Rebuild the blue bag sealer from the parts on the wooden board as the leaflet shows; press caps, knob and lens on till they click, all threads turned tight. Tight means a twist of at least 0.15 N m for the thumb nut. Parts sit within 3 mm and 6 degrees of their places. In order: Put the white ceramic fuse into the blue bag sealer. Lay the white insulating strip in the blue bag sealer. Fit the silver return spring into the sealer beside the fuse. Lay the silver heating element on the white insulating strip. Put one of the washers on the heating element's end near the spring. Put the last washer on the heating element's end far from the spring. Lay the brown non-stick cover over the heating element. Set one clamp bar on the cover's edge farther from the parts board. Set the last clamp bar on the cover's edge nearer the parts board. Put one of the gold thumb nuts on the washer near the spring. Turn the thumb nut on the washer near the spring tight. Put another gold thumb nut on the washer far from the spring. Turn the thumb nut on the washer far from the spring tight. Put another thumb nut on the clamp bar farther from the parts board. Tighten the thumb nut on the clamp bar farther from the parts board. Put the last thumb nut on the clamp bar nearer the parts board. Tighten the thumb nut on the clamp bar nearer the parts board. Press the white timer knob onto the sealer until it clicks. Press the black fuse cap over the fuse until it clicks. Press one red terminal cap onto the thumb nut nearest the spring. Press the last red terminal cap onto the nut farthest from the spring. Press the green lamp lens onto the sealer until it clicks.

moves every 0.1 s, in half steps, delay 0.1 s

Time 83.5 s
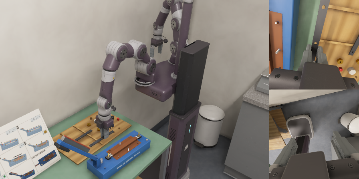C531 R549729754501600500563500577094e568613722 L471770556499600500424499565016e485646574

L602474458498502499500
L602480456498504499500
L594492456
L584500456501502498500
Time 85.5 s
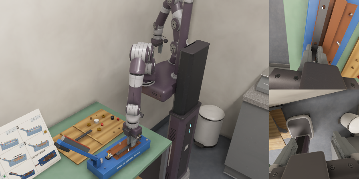C531 R549729754500600500563500577094e569613722 L506767539500600500426500567016e511645563

L501508502
L499506502
L500506500498502499500
L500504500
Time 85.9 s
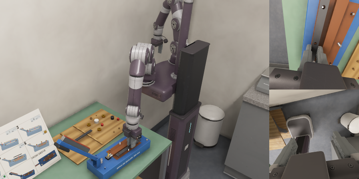C531 R549729754500600500563500577094e569613722 L506769539500600500426500567016e511646563

L499504502
hold
hold
hold
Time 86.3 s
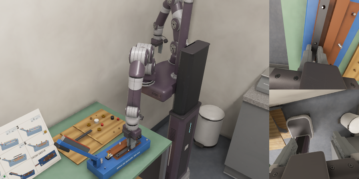C531 R549729754500600500563500577094e568613722 L506770539500600500426500567016e510647562

L501510502
L501520502
hold
L499504502
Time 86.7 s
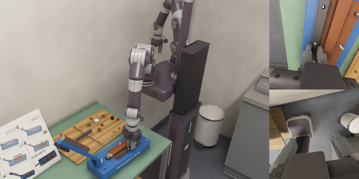C531 R549729754500600500563500577094e568613722 L506773539500600500426500567016e510649561

hold
hold
L499498502500500500504
L502498501
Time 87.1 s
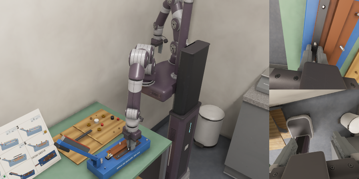C531 R549729754500600500563500577094e568613722 L506773539500600500426500567019e510649561

L502496501
L499478502
L495462505
L477458517
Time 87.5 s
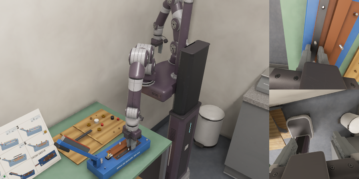C531 R549729754500600500563500577094e568613722 L506770539500600500426501567020e510648561

L453466531500498500504
L428478545
L414490552
L407502554502498501500
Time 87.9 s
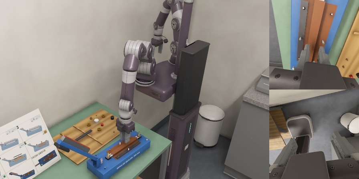C531 R550729754500600500563500577094e569613722 L495765546501600499425501567024e504642568

L405508556501496502500
L405514556
L407516554499498502500
L407518554500496500500
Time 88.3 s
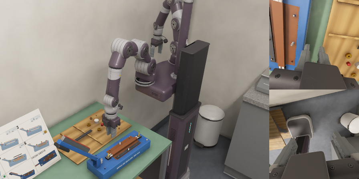C531 R549729754500600500563500577094e568613722 L475767557500600500424501565024e490642574

L408520552
L405520554501498502500
L405520554501496502500
L408518552
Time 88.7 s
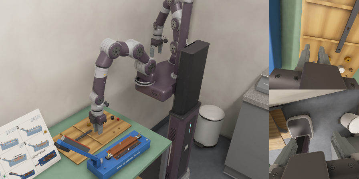C531 R549729754500600500563500577094e569613722 L456771568501600500423501564024e475647582

L415516548499498502500
L434514539
L454510527501498502500
L478504513
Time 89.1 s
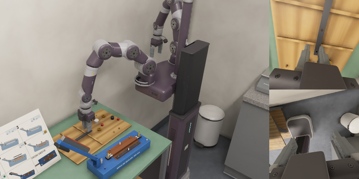C531 R549729754501600500563500577094e569613722 L440774577501600500422501562024e464652591

L495500505
hold
hold
hold
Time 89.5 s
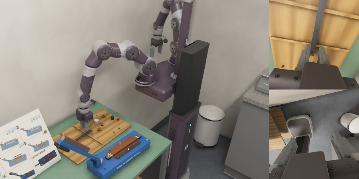C531 R549729754500600500563500577094e568613722 L438775578500600500421500562024e463654592

hold
hold
L502498499
hold
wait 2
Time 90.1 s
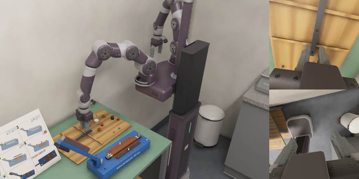C531 R549729754501600499563500577094e568613722 L438775577500600500421500562024e463654591

L496512493
L491526487
L493534488
L496532493
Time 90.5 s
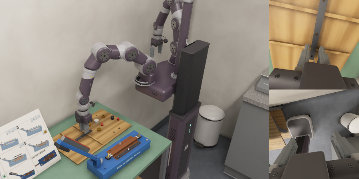C531 R549729754500600499563500577094e569613722 L436780575500600500421500562024e461658590

L499526498
L502518501
L502508501
hold
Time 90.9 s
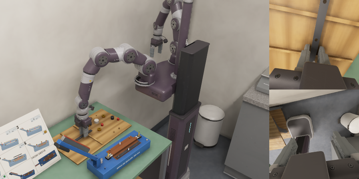C531 R549729754500600499563500577094e569613722 L436784575500600500421500562024e460662589

hold
L502498501500500500497
hold
L502498501500500500497
hold
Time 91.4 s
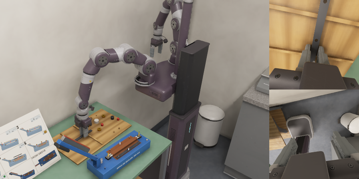C531 R549729754501600499563500577094e568613722 L436784575500600500421500562021e460663589

L502498501499500502497
hold
L502498501500500500497
hold
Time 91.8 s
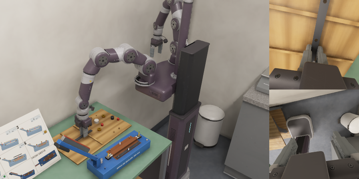C531 R549729754501600500563500577094e568613722 L436784575500600500421500562016e460663589

hold
hold
L511480499
L524462494
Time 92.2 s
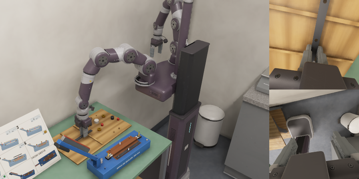C531 R549729754501600499563500577094e568613722 L436784575500600500421500562016e460663589

L553456481500502500500
L580462469
L599466462500504500500
L605466461500504500500
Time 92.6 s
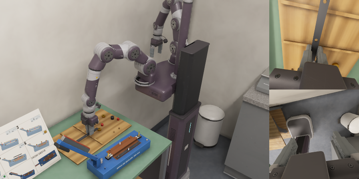C531 R549729754501600499563500577094e568613722 L448776570500600500422500563016e467654586

L608466460500504500500
L608468460501504498500
L610470460499506498500
L607470462
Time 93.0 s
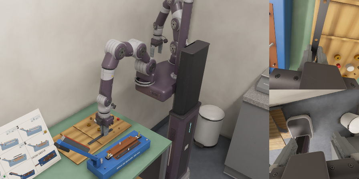C531 R549729754501600500563500577094e568613722 L473769561499600500425499566016e486644576

L603474461501504498500
L594482463
L574496470
L551506480
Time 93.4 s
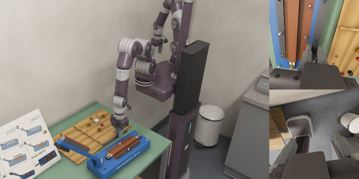C531 R550729754500600499563500577094e568613722 L491765554499600501426499567016e497641572

L527506491498500499500
L509502496
hold
hold
